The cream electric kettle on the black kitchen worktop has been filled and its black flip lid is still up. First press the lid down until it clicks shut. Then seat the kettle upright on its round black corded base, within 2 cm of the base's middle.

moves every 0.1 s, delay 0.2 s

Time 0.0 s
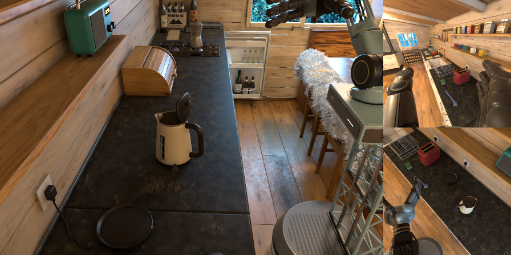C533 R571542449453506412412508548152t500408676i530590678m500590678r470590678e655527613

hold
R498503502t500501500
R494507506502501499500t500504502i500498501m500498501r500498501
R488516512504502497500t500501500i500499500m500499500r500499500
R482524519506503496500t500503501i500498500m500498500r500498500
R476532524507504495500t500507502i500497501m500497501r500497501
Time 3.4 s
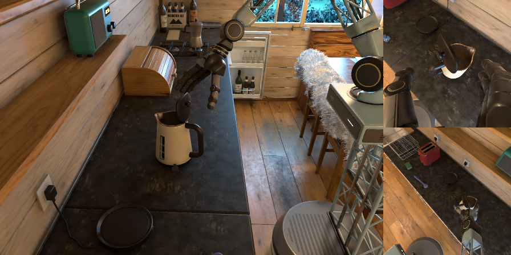C533 R503635519451579463440500580152t500409676i530588678m500588678r470588678e625515581

R478500509
R467500513
R459499516
R455498517
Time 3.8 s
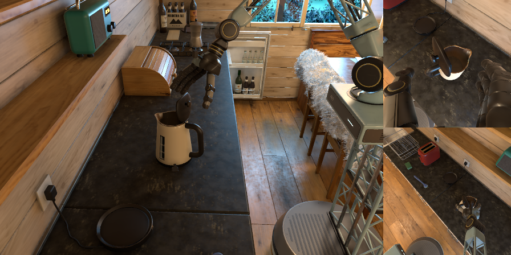C533 R497635521451579463440500580152t500409676i530588678m500588678r470588678e622516581

R455500518
R457505519e473526509
R460512518
R465518517
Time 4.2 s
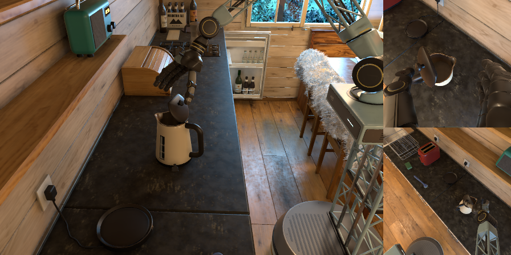C533 R477636529452579463440501580152t500409676i530588678m500588678r470588678e609528585

R474520512
R484519507
R493515503
R497513501
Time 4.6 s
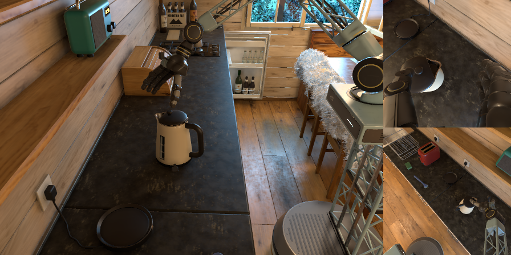C533 R466643535452579463440501580152t500409676i530588678m500588678r470588678e601536588

R499509501
R500505500
hold
hold
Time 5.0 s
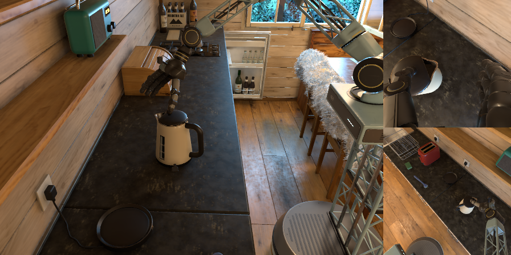C533 R465647535451579462440501580152t500408675i530588678m500588678r470588678e598540589

R501502500
R505498500501499502500t500502501
R511494499500498503500
R525494498497495505500e522497522
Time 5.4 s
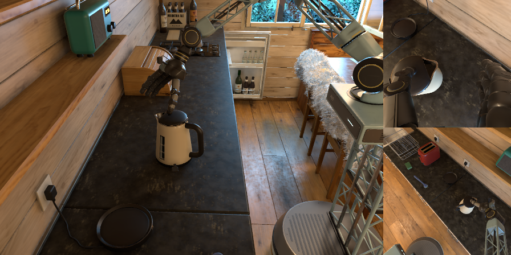C533 R465647535451579462440502580152t500408675i530588678m500588678r470588678e598540589

R537495497494492508500e531503536
R546501498491490509500t500499500e536513548
R547505497490490510500e536524554
R536516497489490509500e526541555
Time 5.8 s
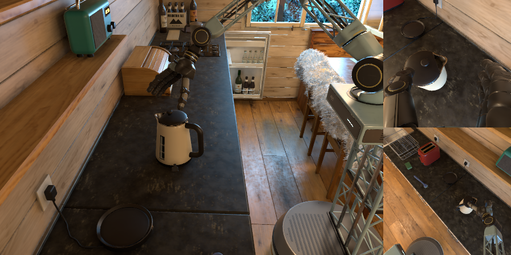C533 R476645534448573454434501575152t500410676i530588678m500588678r470588678e606539597

R523527499490490508500e514556552
R513536500490491508500e505566547
R508538500491492508500e502570541
R506537500492493507500e501567533
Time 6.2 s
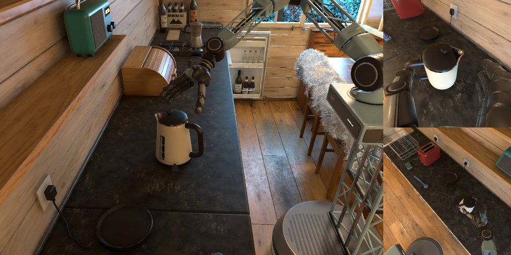C533 R489652533448560439425501566152t500409676i530588678m500588678r470588678e616552616

R504530501494494505500e501555523
R502520501495496503500
R502509500
hold
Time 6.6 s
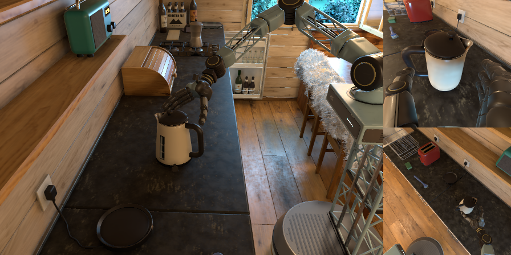C533 R491666533449548428418500558152t500409676i530588678m500588678r470588678e617581631

hold
R498502496
R496505491t500502500i500499500m500499500r500499500
R493509483t500505500i500496500m500496500r500496500
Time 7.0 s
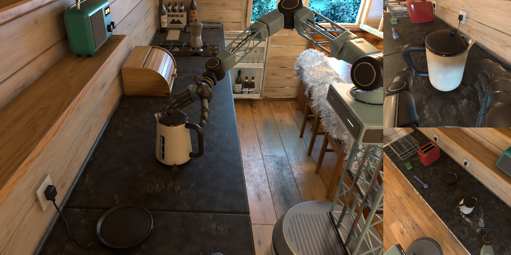C533 R491667533449547428418500558152t500409676i530588678m500588678r470588678e617583632

R491512478500499501500
R488512475t500504500i500496500m500496500r500496500
R485510476t500503500i500496500m500496500r500496500
R485507477t500503500
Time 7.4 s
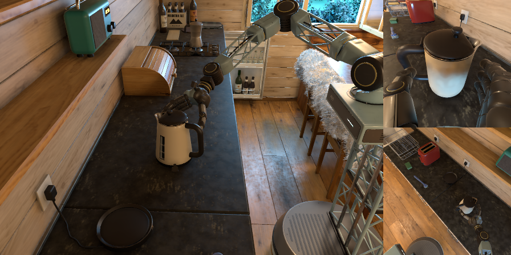C533 R488671525450547427418500557147t500414676i530584679m500584679r470584679e612586630

R487506480t500503499i500496499m500496499r500496499
R490505486t500503499i500497499m500497499r500497499
R493503490t500503499i500496499m500496499r500496499
R497501494t500503500i500495500m500495500r500501500
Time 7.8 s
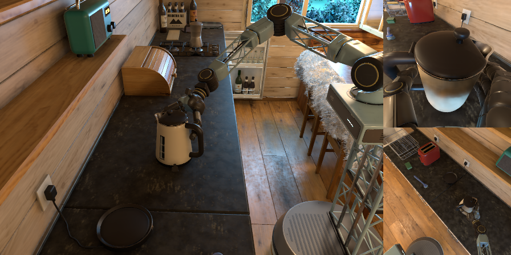C533 R482674517450547427418500557138t500417676i530579678m500579678r470579678e604589625

Rt500504500i500495500m500495500
Ri500494500m500499500
Rt500504500i500495500
Rt500503500i500499500r500499500
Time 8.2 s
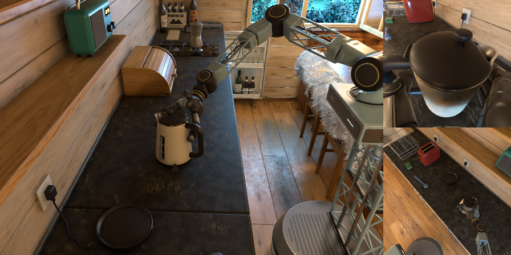C533 R481675515450547427418500557132t500421676i530574678m500577677r470580678e601590623

Rt500503500m500499501
Rt500503500
hold
Rt500502500
Rm500499500
hold
Rt500497500
Rt500509502i500492502m500493502r500492502
Rt500522502i500486502m500486503r500486503
Rt500532501i500481502m500481503r500481503
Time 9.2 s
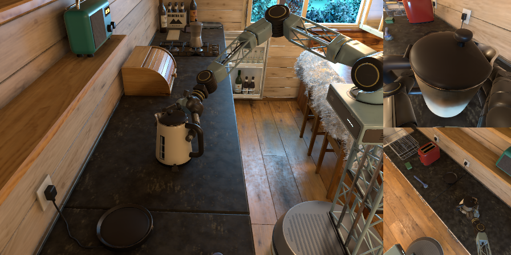C533 R481675515450547427418500557128t500426676i530574678m500578678r470580678e601590623

hold
R500498499t500530500i500482501m500482502
R500495499
R501489499
R501481499
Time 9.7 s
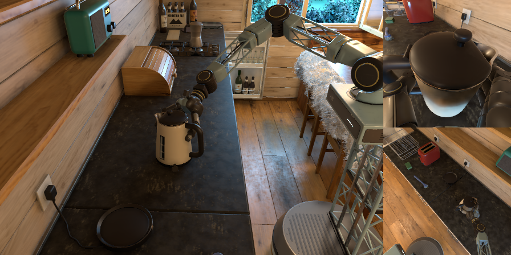C533 R481675515450547427418500557123t500429677i530571678m500575678r470577678e601590623

R501472500
R501469502
R501473501
R501481500
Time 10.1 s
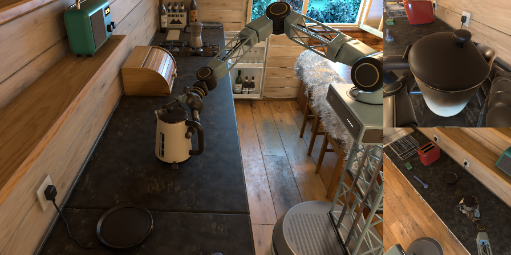C533 R481668515449547428418499557123t500429677i530570678m500575678r470577679e603583622

R501490500
hold
hold
hold
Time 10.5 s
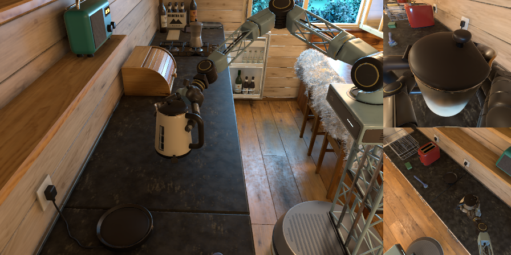C533 R481662514449547428418499557123t500429677i530570678m500575678r470577679e603580621

R501497501499500499500
R501497500
R499497495500501499500
R497496487500502500500
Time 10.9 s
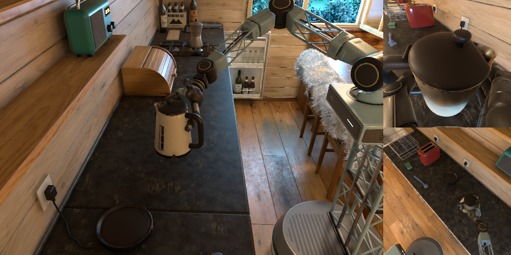C533 R481662515450547427418499557123t500429677i530570678m500575678r470577679e603580621

R493494475500503500500
R490494466499504499500
R486493456499505499500
R484493450500507499500
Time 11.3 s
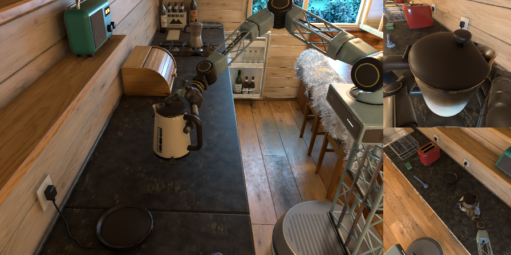C533 R479662510448547429419500559123t500429677i530570678m500575678r470577679e600579619

R483493447500507500500
R483493446500507500500
R483495447500507500500
R482495447500507500500
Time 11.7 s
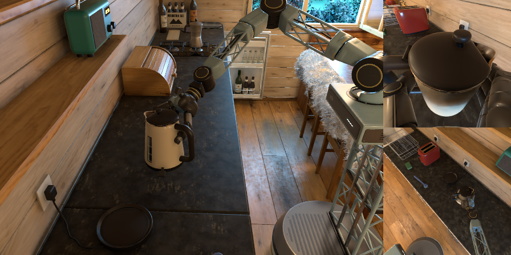C533 R472660490443547433424500565123t500429677i530570678m500575678r470577679e588576606

R483497446500507499500
R482496447500507499500
R483496447500507500500
R482496447500507500500
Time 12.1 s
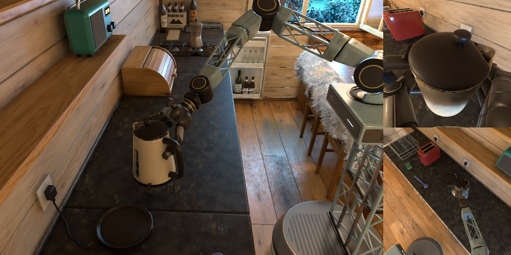C533 R464660468437547439431501572123t500429677i530570678m500575678r470577679e576574588

R482496447500507500500
R482496447500507500500
R483498448500507500500
R484500451500506500500e485507445
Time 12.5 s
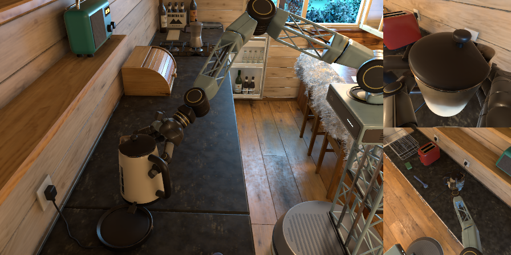C533 R456660446432548444437501578123t500429677i530570678m500575678r470577679e566572565

R485504457500505500500e487513454
R488507465e489515462
R491506476500502501500e493510471
R495502485e496506481
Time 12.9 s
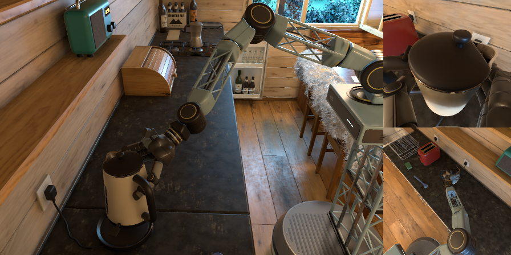C533 R449662425428548450444502583123t500429677i530570678m500575678r470577679e559575543

R498499495e497504490
R500496500e499501498
Re500499501
R501495502499500500500
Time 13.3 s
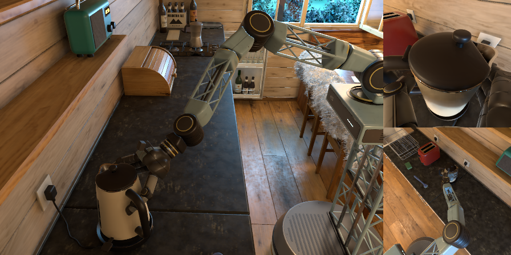C533 R446666417427548451445501584123t500429677i530570678m500575678r470577679e557578534

hold
hold
R501499503
R500502504
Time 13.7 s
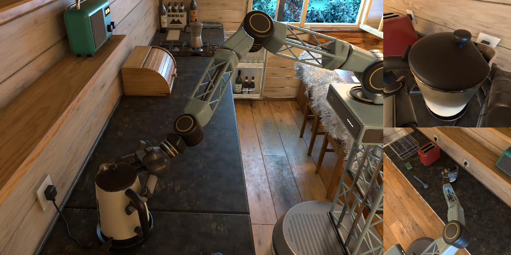C533 R445665418427548451445501584123t500429677i530570678m500575678r470577679e557578534

R499505504
R499506503
R501506502
R501507501500500500500t500523501i500488502m500488502r500488502
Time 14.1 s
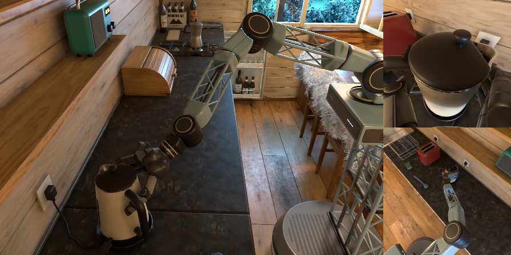C533 R445667419427548451445501584123t500429677i530570678m500575678r470577679e557580535

R501504501t500508501i500496501m500496501r500496501
R502504500t500499500i500501500m500501500r500501500
R501504501
Rm500501500r500501500
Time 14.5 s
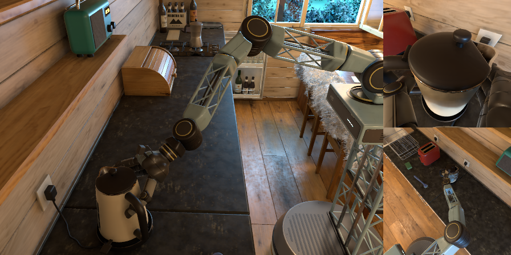C533 R444670419426547452445500584124t500428677i530571678m500575678r470577678e556583535

Rt500500501i500501500r500501500
Rt500498500i500503500m500503500r500503500
Rt500491500i500509500m500507500r500507500
R503500501t500490500i500513500m500510500r500508500
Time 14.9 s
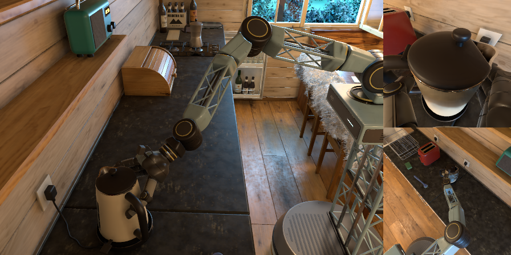C533 R445670419426547452445501584128t500426677i530572678m500577678r470579678e556583535

R506497503t500486499i500510501m500507501r500507500
R511493507i500508500m500507500r500505500
R516489512m500503500
R522484516m500501500
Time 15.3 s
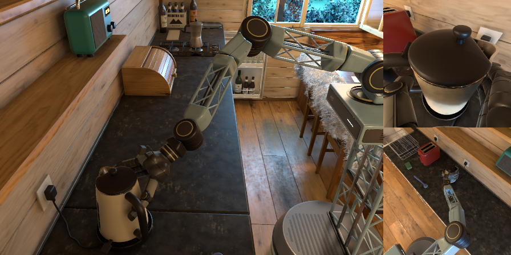C533 R446671419427548451445501584148t500416677i530585678m500587678r470588678e556583536

R529480520m500499500
R533476522r500499500
R533471522r500498500
R530468521
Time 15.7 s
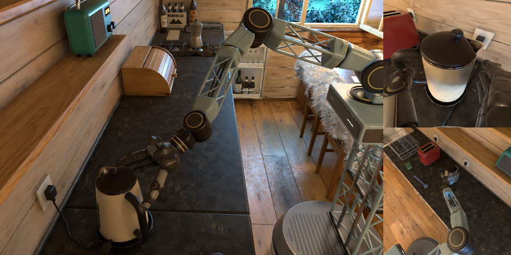C533 R454665425426547452445501584152t500410676i530588678m500589678r470591678e559576545

R527465518
R524467516
R520472513
R515479510
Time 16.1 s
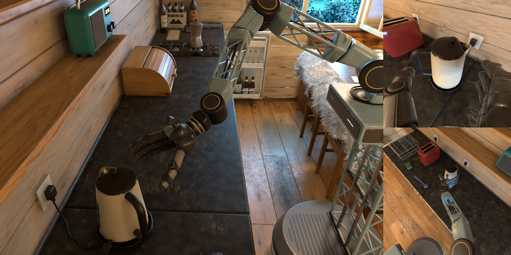C533 R467652434426547451445501584152t500409676i530588678m500589678r470589678e567562555

R509486506
R505491504
hold
hold
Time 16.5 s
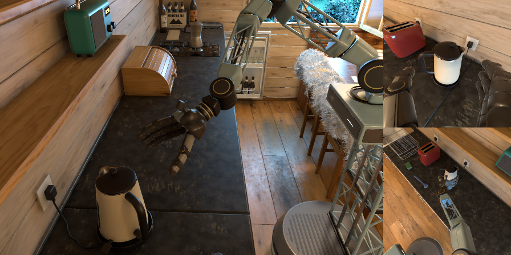C533 R474643438427547451445501584152t500409676i530588678m500589678r470589678e574552559

hold
hold
hold
hold
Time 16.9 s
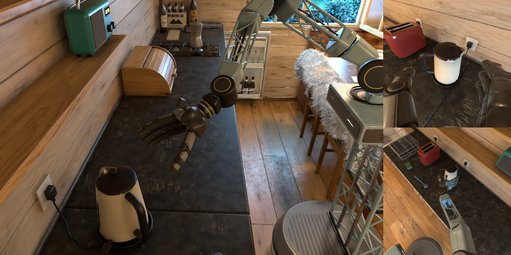C533 R474642438427548451445501584152t500409676i530588678m500589678r470589678e574551559

hold
hold
hold
hold
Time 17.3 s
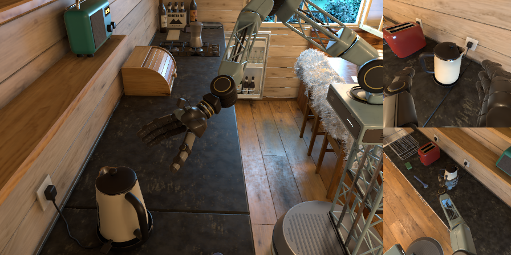C533 R474642438427548451445501584152t500409676i530588678m500589678r470589678e574551559

hold
hold
hold
hold
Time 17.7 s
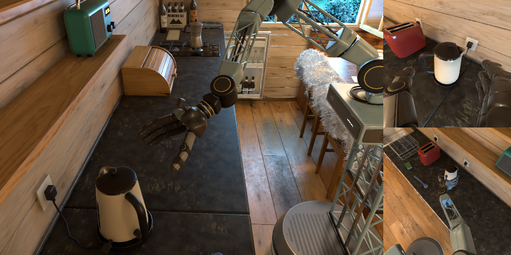C533 R474642438427548451445501584152t500409676i530588678m500589678r470589678e574551559

done
